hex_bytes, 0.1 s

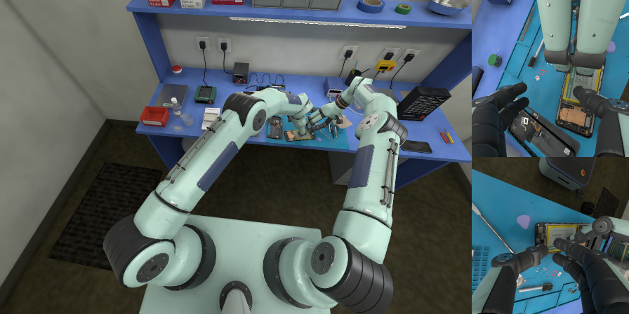R 413 786 663, -43 90 -4, -90 -43 -8, 8, tips 0 -15 176, 15 15 178, -15 15 178. L 329 778 687, 26 87 43, 36 32 -88, 85, tips 0 54 177, 15 -53 178, -15 -53 178. Camera 828, 0 85 52, 100 0 0

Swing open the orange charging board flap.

7FF80E7F7800800800F608008008008008008008008008008008008008008008006D9800800800800800800800800800
